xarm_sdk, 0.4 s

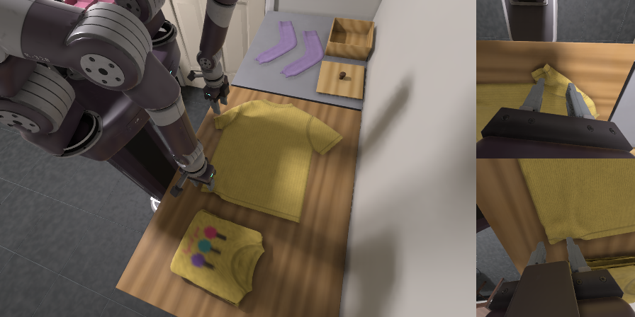R 288 -121 50, -1 -1 -100, 100 -1 -1, 43. L 227 196 75, 1 0 -100, 17 99 0, 43. Base. Camera 534 -334 728, -22 44 -87, 94 33 -7
right.set_servo_cartesian([287.9, -120.8, 49.6, -179.5, 0.5, 89.2])
right.set_gripper_position(392)
left.set_servo_cartesian([227.0, 195.8, 74.6, 179.9, 0.5, 170.4])
left.set_gripper_position(393)
base.move(0.0, 0.0, 0.0)

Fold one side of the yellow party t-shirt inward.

right.set_servo_cartesian([287.2, -121.5, 48.4, -179.6, -0.1, 90.8])
right.set_gripper_position(308)
left.set_servo_cartesian([226.1, 193.1, 70.9, 180.0, 0.5, 163.6])
left.set_gripper_position(366)
base.move(-0.1, 0.0, 0.0)
